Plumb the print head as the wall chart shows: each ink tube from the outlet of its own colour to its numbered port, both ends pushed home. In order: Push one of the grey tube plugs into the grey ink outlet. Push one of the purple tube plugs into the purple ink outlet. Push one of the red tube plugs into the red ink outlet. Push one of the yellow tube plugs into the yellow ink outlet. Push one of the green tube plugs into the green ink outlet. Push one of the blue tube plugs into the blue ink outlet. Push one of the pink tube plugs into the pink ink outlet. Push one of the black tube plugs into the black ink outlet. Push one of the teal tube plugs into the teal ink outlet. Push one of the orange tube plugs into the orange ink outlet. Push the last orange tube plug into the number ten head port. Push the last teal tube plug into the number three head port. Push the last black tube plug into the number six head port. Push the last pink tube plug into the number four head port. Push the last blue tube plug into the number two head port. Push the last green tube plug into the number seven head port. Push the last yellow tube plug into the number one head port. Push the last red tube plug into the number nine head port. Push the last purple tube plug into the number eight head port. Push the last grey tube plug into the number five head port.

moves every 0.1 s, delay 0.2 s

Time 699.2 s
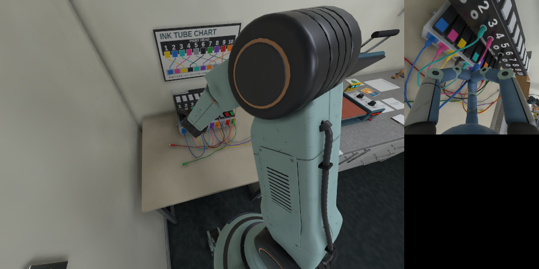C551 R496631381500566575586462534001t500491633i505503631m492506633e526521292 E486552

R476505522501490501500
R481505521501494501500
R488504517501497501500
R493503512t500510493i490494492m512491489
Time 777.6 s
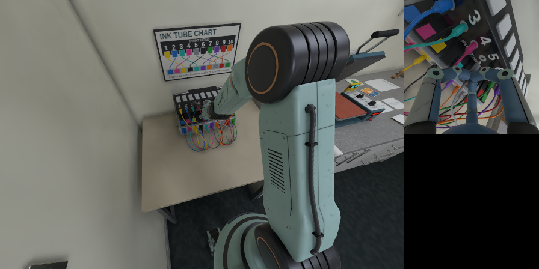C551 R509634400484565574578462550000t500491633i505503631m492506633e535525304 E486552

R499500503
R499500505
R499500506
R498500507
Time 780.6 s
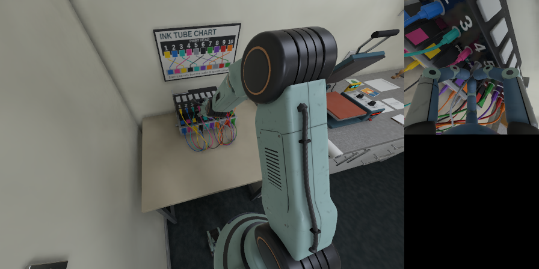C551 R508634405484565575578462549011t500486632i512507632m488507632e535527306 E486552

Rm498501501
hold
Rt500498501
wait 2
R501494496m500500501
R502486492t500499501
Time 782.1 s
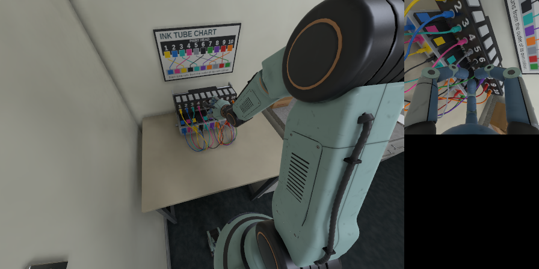C551 R521620388464553577567457560014t500485632i513507633m487507633e547516291 E486552

R539490472496489497500t500495500i505503500m495503500
R543490478494490496500t500495500i505503500m496503500
R546490491493491495500t500495500i505503500m495503500
R546492504492492494500t500496500i504502500
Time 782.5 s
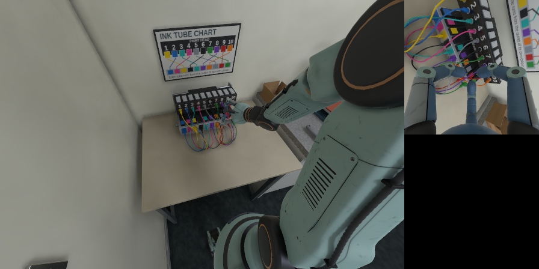C551 R537615375454558567555459573027t500478632i518511633m481511633e555511281 E486552

R540494518492493494500t500494500i506503500m494503500
R532495526493494494500i504502500m496502500
R526497526495495495500t500493501i506504501m494504501
R520498522497497497500t500496500i503502500m496502500
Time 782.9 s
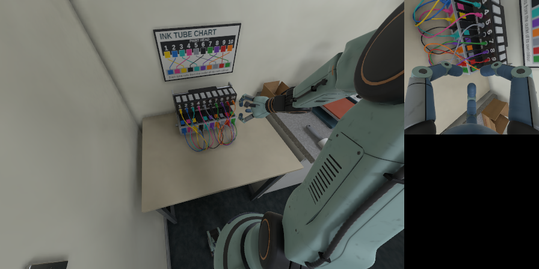C551 R554613380452569555543464583040t500472632i524514633m476514633e560513285 E486552

R514498516499499498500t500496502i504503502m496502502
R509498510
R505499505
R502500503500500500500
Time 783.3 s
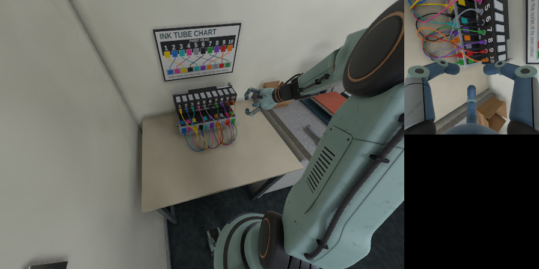C551 R561612387453572551539465585050t500467634i529517634m471516635e564516291 E486552

hold
hold
hold
hold
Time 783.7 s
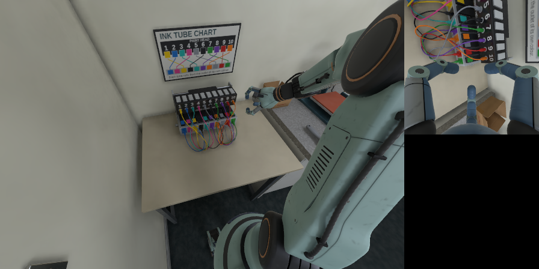C551 R561612388453572551539465585051t500466635i529517635m471517635e564517292 E486552

hold
hold
hold
hold
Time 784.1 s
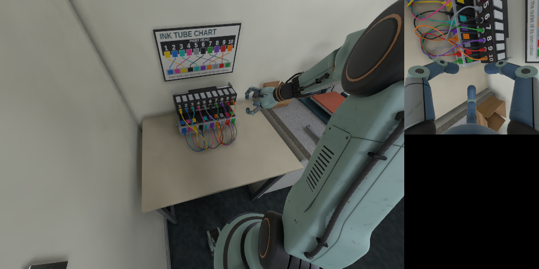C551 R561612388453572551539465585051t500466635i529517635m471517635e564517292 E486552

hold
hold
hold
hold
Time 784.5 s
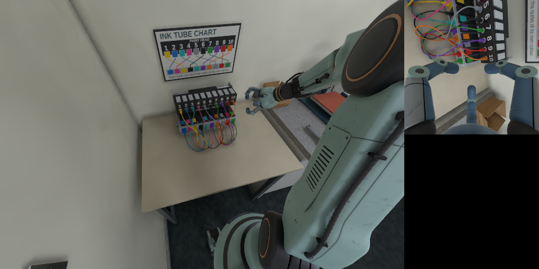C551 R561612388453572551539465585051t500466635i529517635m471517635e564517292 E486552

done
